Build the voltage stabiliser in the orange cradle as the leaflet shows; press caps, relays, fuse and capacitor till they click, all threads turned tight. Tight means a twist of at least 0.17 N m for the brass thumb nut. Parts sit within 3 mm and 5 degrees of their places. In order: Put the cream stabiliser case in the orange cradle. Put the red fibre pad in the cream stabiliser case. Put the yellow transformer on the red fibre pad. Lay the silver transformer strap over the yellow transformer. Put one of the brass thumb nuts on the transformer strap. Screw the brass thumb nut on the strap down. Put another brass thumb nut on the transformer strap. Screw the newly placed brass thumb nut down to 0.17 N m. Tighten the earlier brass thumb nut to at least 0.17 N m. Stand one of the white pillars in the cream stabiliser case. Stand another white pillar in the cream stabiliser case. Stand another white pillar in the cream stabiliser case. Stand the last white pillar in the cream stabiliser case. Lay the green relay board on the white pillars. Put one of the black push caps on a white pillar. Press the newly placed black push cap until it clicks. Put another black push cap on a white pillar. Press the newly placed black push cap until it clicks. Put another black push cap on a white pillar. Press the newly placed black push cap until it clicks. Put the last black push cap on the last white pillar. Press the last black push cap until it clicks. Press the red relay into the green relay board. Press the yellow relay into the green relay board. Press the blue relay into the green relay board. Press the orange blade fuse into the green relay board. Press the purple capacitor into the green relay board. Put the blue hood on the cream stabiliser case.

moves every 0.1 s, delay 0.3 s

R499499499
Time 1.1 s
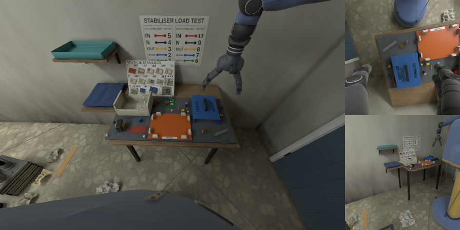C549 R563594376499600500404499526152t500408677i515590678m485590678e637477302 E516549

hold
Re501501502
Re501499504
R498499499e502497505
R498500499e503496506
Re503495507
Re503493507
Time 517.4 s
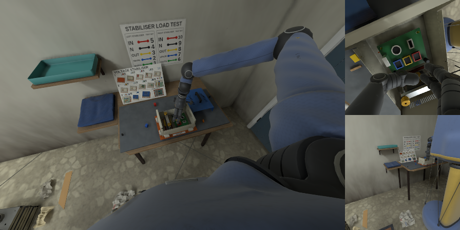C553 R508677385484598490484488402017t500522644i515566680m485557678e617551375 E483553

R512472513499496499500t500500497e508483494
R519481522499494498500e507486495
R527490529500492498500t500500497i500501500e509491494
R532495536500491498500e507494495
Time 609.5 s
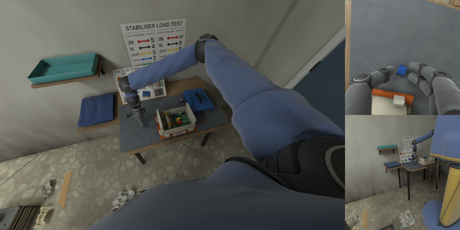C553 R442687371500600502456498590033t500471676i515526678m485526678e538561390 E483553

hold
Rm500501500
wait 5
R500504499500499500500
R500509499
R500511499500499500500
R500510499
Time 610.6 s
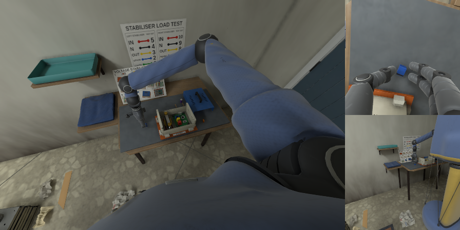C553 R442687371500600502456498590031t500473677i515526678m485526678e538561390 E483553

R500509499
R499508499
hold
hold
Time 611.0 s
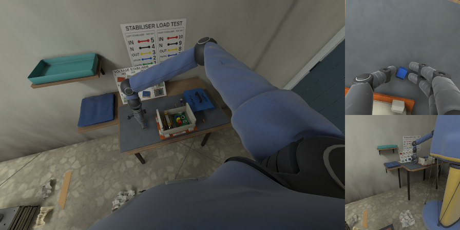C553 R442692371500600502455498589031t500473677i515526678m485526678e538565390 E483553

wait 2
Rt500506500i500494500m500495500
R500499499500499500500
R500499499500500500500t500506500i500494500m500495500
Rt500506500i500494500m500495500
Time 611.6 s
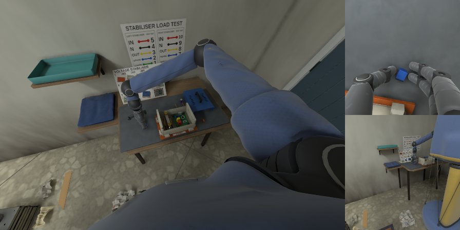C553 R442694372500600502455498589031t500473677i515526678m485526678e537566390 E483553

Rt500506500i500494500m500495500
R499499499500499500500t500503500i500494500m500495500
Rt500501499i500494500m500500499
Ri500494500
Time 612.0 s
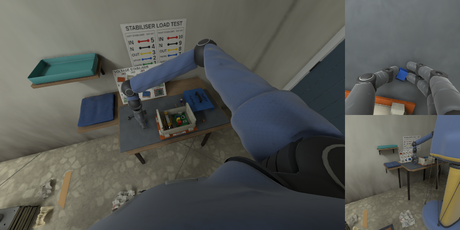C553 R442694372500600502455498589017t500480677i515519679m485521678e538566390 E483553

R500500498500501500500i500494500
Rt500503499i500499499m500498500
R499499499t500505498i500498498m500495499
R499499499t500508497i500497497m500493498
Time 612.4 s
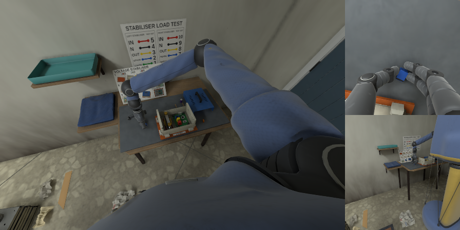C553 R442694372500600502454498589013t500481677i515512679m485521678e538566390 E483553

Rt500508497i500496498m500492498
hold
hold
Rt500506498m500491497
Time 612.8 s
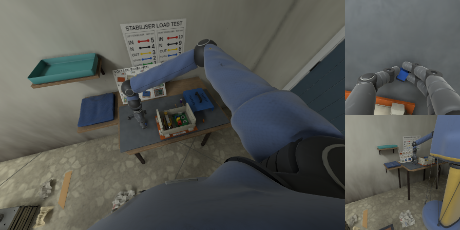C553 R442694371500600502455498589009t500483676i515508677m485521678e538567390 E483553

hold
hold
R500496499
R500493499
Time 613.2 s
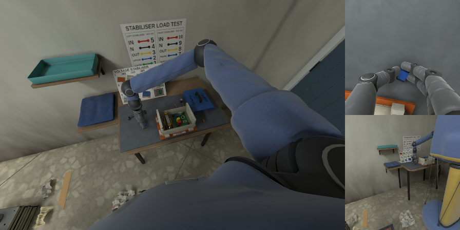C553 R442694371500600502455498589007t500484676i515506676m485521678e538567390 E483553

R499491499
R499492499
R499494499
hold
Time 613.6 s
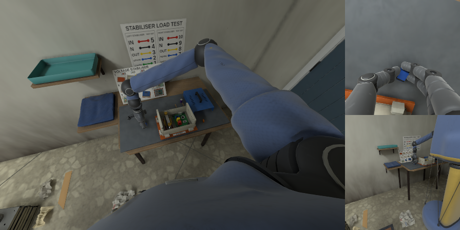C553 R442693371500600502455498589007t500484676i515506676m485521678e538566390 E483553

hold
hold
hold
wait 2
R493496508500499504500e508498501
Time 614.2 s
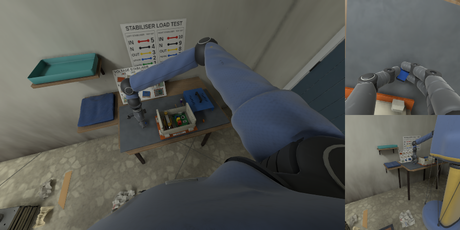C553 R442691371500600502455498589007t500484676i515506676m485521678e538565390 E483553

R485493518500499508500e514500501
R481491526499499511500e520503501
R478491528499499512500e522505501
R477490530499499513500e524506501
R477490530498498514500e525509500
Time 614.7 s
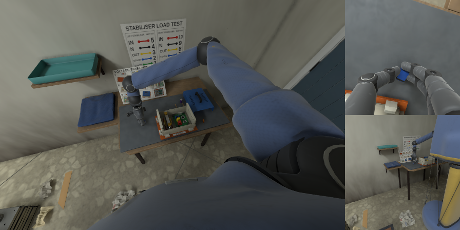C553 R438690377493600501454495589007t500484676i515506676m485521678e541565390 E483553

R477491529498498517500e533517498
R480494527497499520500e539524496
R485497522496500522500e546529494
R489498518496500523500e547532492
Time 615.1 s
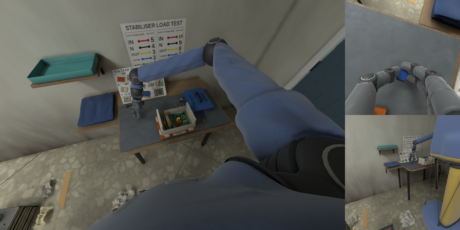C553 R428685389475597498453489588007t500484676i515506676m485521678e549566390 E483553

R491499515497499524500e545537489
R492500514497499524500e542539486
R492501513496499524500e535540485
R492502512497499523500e528540484
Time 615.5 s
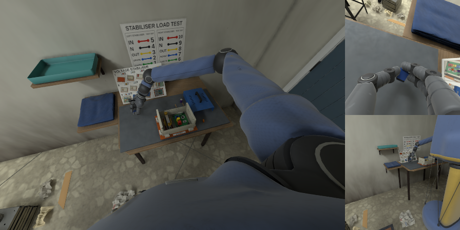C553 R421684398448585493457481588007t500484676i515506676m485521678e565575388 E483553

R494503510497499522500e523540483
R497505507497499522500e519541482
R500507504497500521500
R501507501496500519500t500505498m500490496
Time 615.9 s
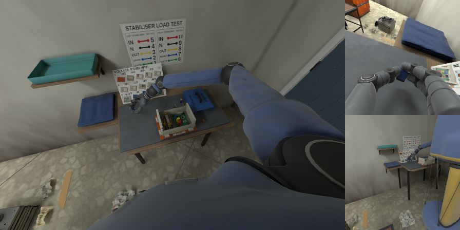C553 R417685404424564488463472588007t500484676i515506676m485521678e578590383 E483553

R501507499496500518500
R502508499497501517500
R502507499498501514500
R501505499499501511500
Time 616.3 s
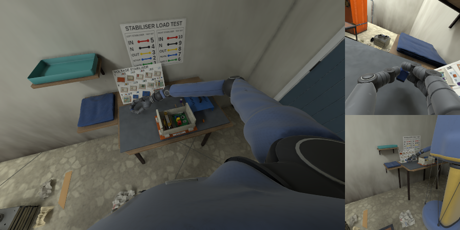C553 R416687406410540484470468590007t500484676i515506676m485520678e584605376 E483553

hold
R500500498500500503500
hold
hold
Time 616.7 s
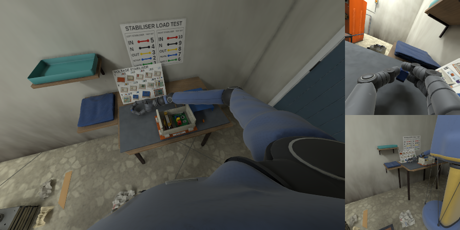C553 R417690406404524484476465591007t500483676i515506676m485520678e586618370 E483553

R499499499
hold
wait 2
R498500502
R497500506
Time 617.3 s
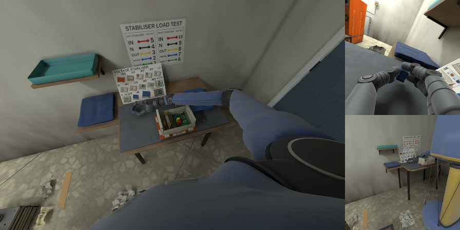C553 R417690406404522484477465591007t500483676i515506676m485520678e586619369 E483553

R496500508
R497500507e491497504
Re494497504
hold
R500499498
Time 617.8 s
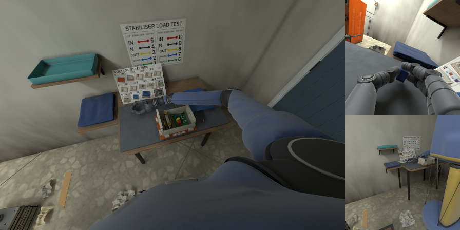C553 R416690409404522484477465591007t500483676i515506676m485520678e584620369 E483553

hold
R499499499
R499501499
R499502499
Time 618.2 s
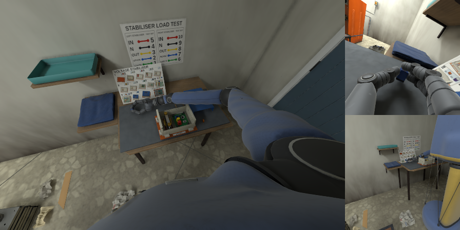C553 R416690410404522484477465591007t500483676i515506676m485520678e583618370 E483553

R500502499
R500502499500500499500
R499502499
R499502499
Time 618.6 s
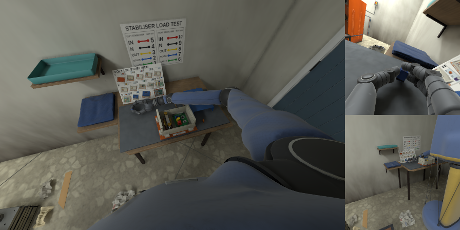C553 R416691410404522484477465591007t500483676i515506676m485520678e583619370 E483553

hold
R499498499
R499498499
hold
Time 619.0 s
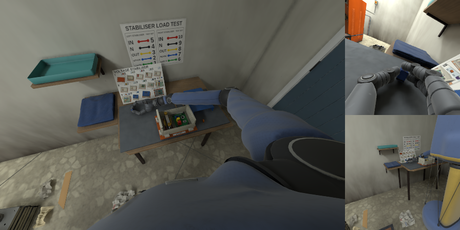C553 R416693410404523484476465591007t500483676i515506676m485520678e582619370 E483553

hold
hold
hold
hold
hold
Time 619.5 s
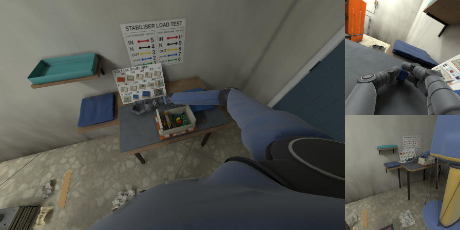C553 R416692410404523484476465591007t500483676i515506676m485520678e582619370 E483553

hold
Rt500503499m500495498
R500499498t500499500m500499500
Rt500498500i500502500m500501500
Rt500497500i500503500m500503500
Rt500497500i500505500m500504500
Rt500493500i500514501m500508500
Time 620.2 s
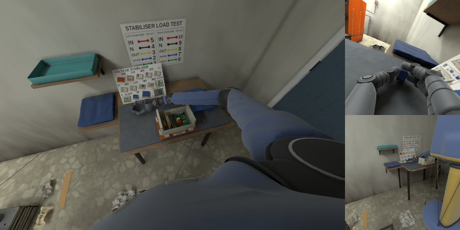C553 R416692410404523484476465591009t500482676i515506676m485521678e583619370 E483553

Rt500491500i500517502m500507500
Ri500515502m500503500
hold
Rt500499500i500504501m500499500
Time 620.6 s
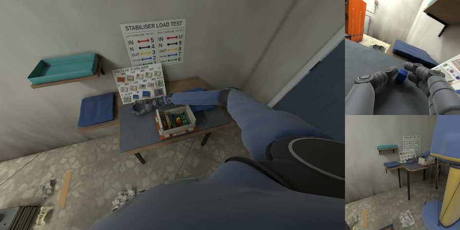C553 R416692410404523484476465591022t500476677i515515676m485527678e583619370 E483553

Rm500499500
R499499499i500502500
Ri500501500
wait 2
R500499499
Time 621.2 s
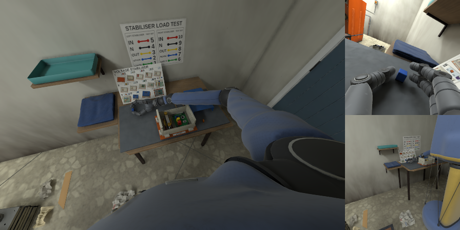C553 R416692410404523484476465591034t500471677i515527678m485528678e583619370 E483553

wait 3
R499492499
R499484499
R500481499500501498500
R500482499500502495500
R498485499500505486500
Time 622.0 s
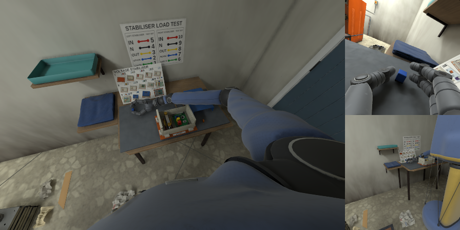C553 R416691410404523484476465591034t500471677i515527678m485528678e583619370 E483553

R495489499501508477500e498461519
R495490498502510469500e486449526
R495490498502510464500e468442530
R495491499502510463500e449440530
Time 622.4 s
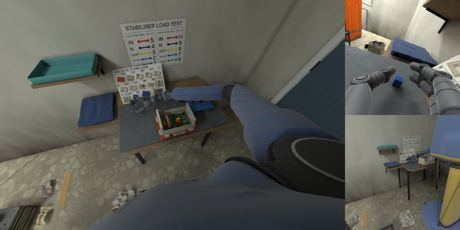C553 R415685410407536489477469592034t500471677i515527678m485528678e586612372 E483553

R495493499502509463500e430441527
R496496499501507464500
R496499499501506467500e417465511
R496501499501506469500
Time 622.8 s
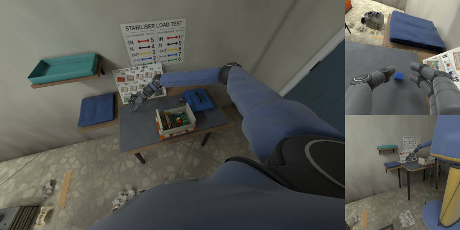C553 R414683410434575502478478595034t500471677i515527678m485528678e575591384 E483553

R496501498501505471500
R496500498501504472500
R497501498501503475500
R496501498501502479500
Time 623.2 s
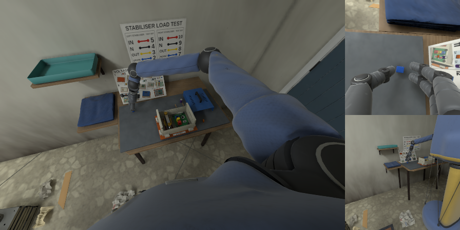C553 R414684410472596507479486597034t500471677i515527678m485528678e545575389 E483553

R498500498501502486500
hold
R500499498500500497500
hold
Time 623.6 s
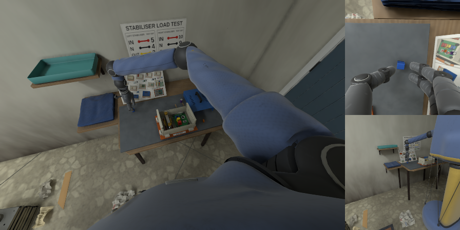C553 R415684410503600508479492597034t500471677i515527678m485528678e515567385 E483553

hold
hold
hold
hold
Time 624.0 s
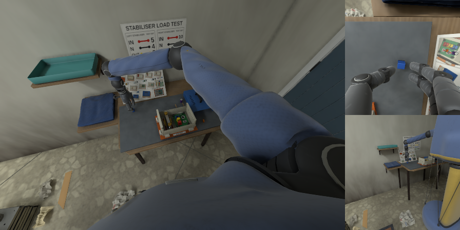C553 R414684410506599509479493598034t500471677i515527678m485528678e509566383 E483553

R499507497500504500500
R499514496500508500500e491512496
R499517497500506499500e491511495
R498513499
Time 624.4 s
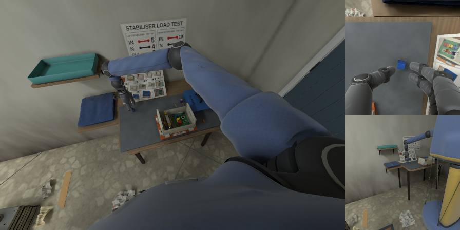C553 R414685410507599509480493598034t500471677i515527678m485528678e509566383 E483553

R499508498
hold
hold
R500499499
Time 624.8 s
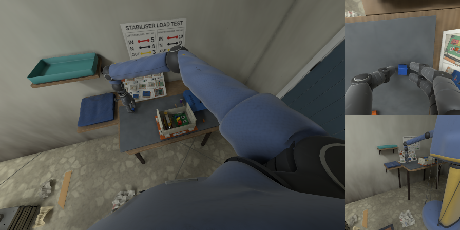C553 R414691409508599508486494599034t500471677i515527678m485528678e506570381 E483553

Rt500504500i500496500m500496500
Rt500505500i500495500
Rt500505500m500495500
Rt500505500i500495500m500495500
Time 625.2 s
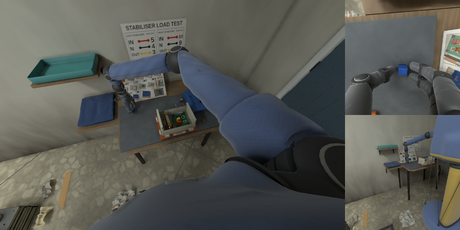C553 R414691409508599508486493599034t500471677i515527678m485528678e506570382 E483553

Rt500505500i500495500m500495500
Rt500505500i500495500m500495500
Rt500505500i500495500m500495500
Rt500499500i500501500m500495500
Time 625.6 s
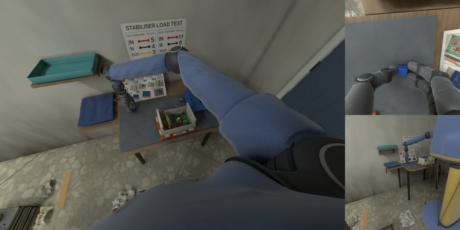C553 R414692409508599508486493599021t500478677i515521678m485522678e506570381 E483553

Rt500503499i500498499m500499499
Rt500506497i500496498m500497498
Rt500505498i500497499m500499499
Rm500498499
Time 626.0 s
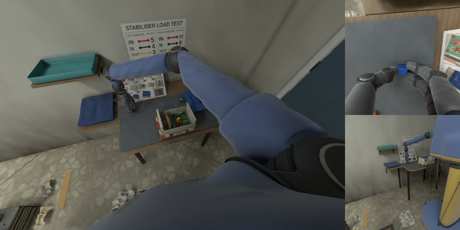C553 R414691409508599508486493599017t500479677i515519678m485518679e506570382 E483553

hold
Rt500505499i500496499m500496499
R499497499t500509497i500493498m500493498
Rt500513495i500490497m500490497
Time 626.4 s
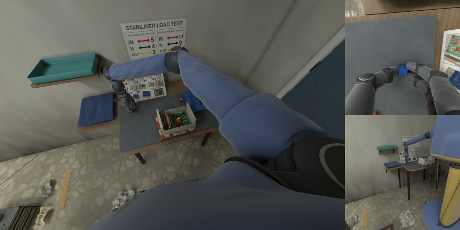C553 R414692409508599508486493599016t500480676i515519678m485519678e506570381 E483553

R500496499t500513495i500489497
R500496498
R500496499t500513495i500490496m500490497
R499497499i500489496
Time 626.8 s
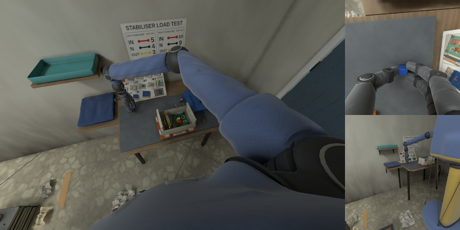C553 R414691409508599508486493599014t500481676i515518678m485518678e506570382 E483553

R499496499t500514495
Rt500514494m500490496
R500497499
Rt500515494i500489496m500489496
